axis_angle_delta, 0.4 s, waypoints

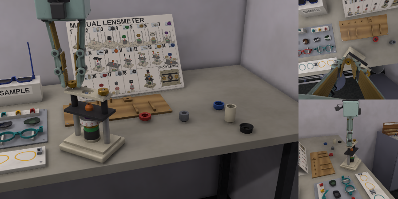R 629 356 207, 0 0 -100, 72 -69 0, 26. Base. Camera 194 -435 547, 61 67 -42, 74 -67 -1

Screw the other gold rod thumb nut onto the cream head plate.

position: -0.1 0.1 -0.1; rotation: -0.69 0.62 -0.38 0.1; gripper: 3.7
base: 0.0 0.0 0.0
